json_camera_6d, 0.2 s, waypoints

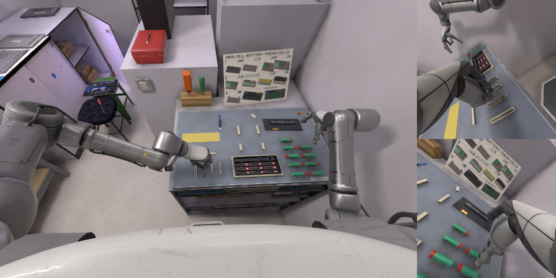R 471 -38 748, 0 55 84, -4 -83 55, 104, tips 9 -10 133, 26 112 135, 7 113 135, -11 43 72. L -23 125 732, 12 54 83, -99 10 8, 0, tips 17 -43 134, 26 -56 135, 7 -56 135, -11 -44 65. Base. Camera 752, 0 -55 -84
{"right": {"position": [0.471, -0.038, 0.748], "rotation": [-0.999, 0.037, -0.024, -0.044, -0.835, 0.549], "gripper": 0.104, "thumb": [0.009, -0.010, 0.133], "index": [0.026, 0.112, 0.135], "middle": [0.007, 0.113, 0.135], "ring": [-0.011, 0.043, 0.072]}, "left": {"position": [-0.023, 0.125, 0.732], "rotation": [0.041, 0.835, -0.548, -0.992, 0.100, 0.079], "gripper": 0.000, "thumb": [0.017, -0.043, 0.134], "index": [0.026, -0.056, 0.135], "middle": [0.007, -0.056, 0.135], "ring": [-0.011, -0.044, 0.065]}, "base": [0.000, 0.000, 0.000]}

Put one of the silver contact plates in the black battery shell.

{"right": {"position": [0.472, -0.038, 0.749], "rotation": [-0.999, 0.037, -0.025, -0.044, -0.835, 0.549], "gripper": 0.104, "thumb": [0.009, -0.010, 0.133], "index": [0.026, 0.112, 0.135], "middle": [0.007, 0.113, 0.135], "ring": [-0.011, 0.043, 0.072]}, "left": {"position": [0.038, 0.117, 0.727], "rotation": [0.029, 0.839, -0.543, -0.992, 0.089, 0.085], "gripper": 0.000, "thumb": [0.018, -0.053, 0.130], "index": [0.025, -0.051, 0.133], "middle": [0.007, -0.051, 0.132], "ring": [-0.011, -0.045, 0.062]}, "base": [0.000, 0.000, 0.000]}
